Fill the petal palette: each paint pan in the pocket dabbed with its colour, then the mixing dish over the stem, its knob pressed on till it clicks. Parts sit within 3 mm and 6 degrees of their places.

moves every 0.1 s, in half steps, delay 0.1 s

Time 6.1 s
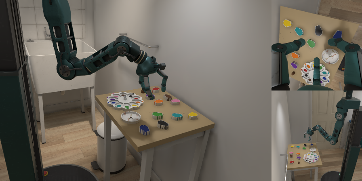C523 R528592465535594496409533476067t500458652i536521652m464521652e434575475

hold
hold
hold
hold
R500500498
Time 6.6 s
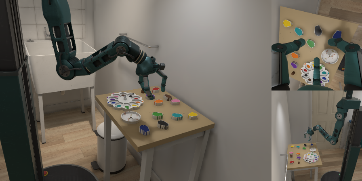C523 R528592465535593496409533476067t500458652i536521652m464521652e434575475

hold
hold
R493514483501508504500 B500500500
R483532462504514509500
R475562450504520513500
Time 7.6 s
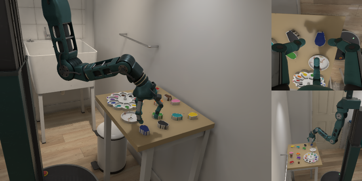C523 R521617450508600498400508496067t500458652i536521652m464521652e436575473

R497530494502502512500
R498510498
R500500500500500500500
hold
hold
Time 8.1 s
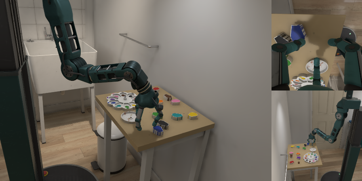C523 R520622449500600500400500498067t500458652i536521652m464521652e441574471

hold
R504482513496498489500
R509462529494496477500
R519456551491490461500
R529460572492486455500
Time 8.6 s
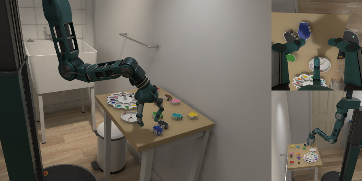C523 R522617453512599497401511496067t500458652i536521652m464521652e437574473

R538478589497484472500
R547498591502482500500
R549520583505482526500
R543536568503486542500
R528540546503492538500
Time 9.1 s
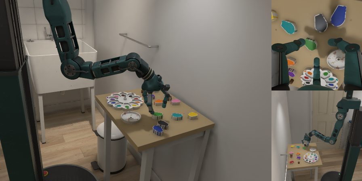C523 R533616475516599499403516481067t500458652i536521652m464521652e439574476

R513534526501496526500
R502520512500498512500
R501508504
R500504498
hold
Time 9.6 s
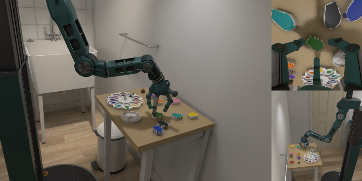C523 R536623481500600499402500478067t500458652i536521652m464521652e453571477

hold
hold
R502508502
R502518502
R502522500
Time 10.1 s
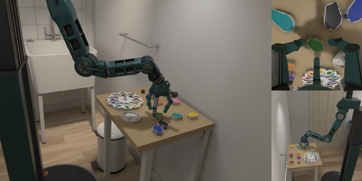C523 R536624480500600500402500478067t500458652i536521652m464521652e453571477

R502520500502500500500
hold
R500502500
hold
hold
Rt500505500i485491500m515491500
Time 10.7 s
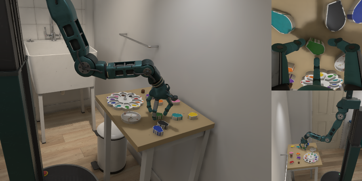C523 R536627480500600500402500478067t500458652i536521652m464521652e453571477

hold
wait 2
Rt500502500i495497499m506497499
Rt500503500i492495499m508495499
Rt500504500i489494498m511494498
Ri487493497m513493497
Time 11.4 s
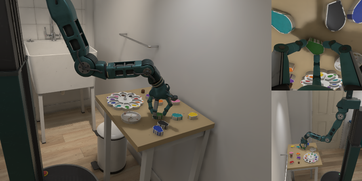C523 R536627480500600500402500478044t500462653i523513654m477513654e453571477

Rt500505500i485492495m514492495
Rt500506498i484491492m515491492
hold
hold
R496474503499496494500
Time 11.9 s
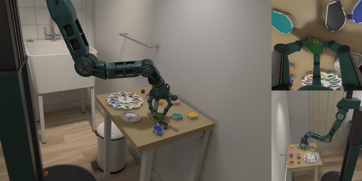C523 R536627480500600500402500478042t500462653i522513654m478512653e453571477

R491448504499490484500
R477430510498474468500
R462428515496460456500
R449446521491444459500
R441472525484434468500
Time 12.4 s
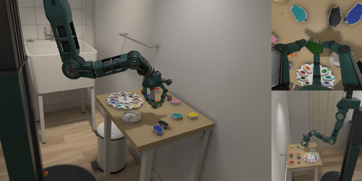C523 R531612483525597501413523456042t500462653i522513654m479512653e439574477

R442490527481428483500
R442498529479424496500
R442502529478424500500
R440504529476424502500
R438502529476422504500
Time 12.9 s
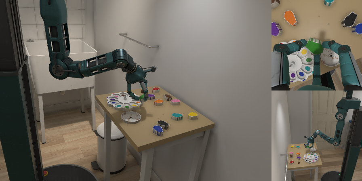C523 R515610490534594504463518409042t500462653i522513654m479512653e425576477

R440504529479424508500
R448518528481430520500
R459532521481440530500
R472536515485458531500
R483532509490474526500
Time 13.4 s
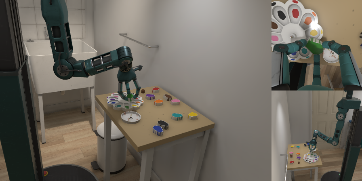C523 R501615497517598504524500403042t500462653i522513654m479512653e430575477

R493520505495488515500
R498508500
hold
R500502500
hold
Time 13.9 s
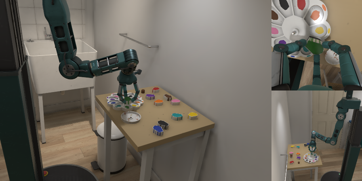C523 R499619498508600502531499405042t500462653i522513654m479512653e436575478

R500500500
R500500500500500502500
R500504500499502506500
R500508500499502508500
R500510500499502508500
